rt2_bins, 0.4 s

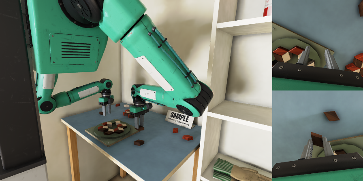R 414 10 75, 1 0 -100, -100 -9 -1, 28. L 357 302 77, 0 0 -100, 91 42 0, 42. Camera -94 -607 452, 60 77 -21, 79 -62 0

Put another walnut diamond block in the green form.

0 89 188 129 128 129 187 255 147 201 119 128 128 86 158
